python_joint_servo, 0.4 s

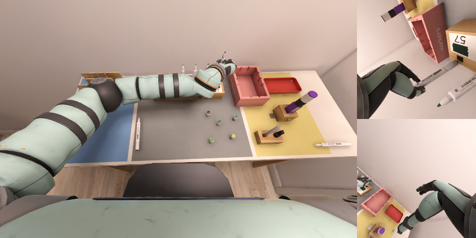R joints 14 130 21 88 150 -93 44, 421 -398 519, 0 0 -100, 100 0 0, 81, tips 13 -10 103, 18 89 104, 3 90 105. L joints 73 11 -71 85 8 -58 15, 559 -175 170, 95 3 -30, -3 100 -1, 4, tips 13 -28 104, 13 -51 105, 5 -38 54. Torso joints 248. Base. Head 0 57. Camera 122 -2 552, 43 0 -90, 0 -100 0
right.servo_j([0.245, 2.268, 0.366, 1.543, 2.620, -1.622, 0.767])
right.gripper.move(0.081)
right.move_thumb(0.013, -0.010, 0.103)
right.move_index(0.018, 0.089, 0.104)
right.move_middle(0.003, 0.090, 0.105)
left.servo_j([1.272, 0.191, -1.248, 1.475, 0.137, -1.014, 0.266])
left.gripper.move(0.004)
left.move_thumb(0.013, -0.028, 0.104)
left.move_index(0.013, -0.051, 0.105)
left.move_middle(0.005, -0.038, 0.054)
torso.move(0.248)
base.move(0.000, 0.000, 0.000)
head.move(0.000, 0.999)

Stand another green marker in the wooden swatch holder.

left.servo_j([1.282, 0.199, -1.246, 1.464, 0.193, -0.979, 0.249])
left.gripper.move(0.001)
left.move_thumb(0.013, -0.034, 0.102)
left.move_index(0.014, -0.044, 0.103)
left.move_middle(0.005, -0.038, 0.053)
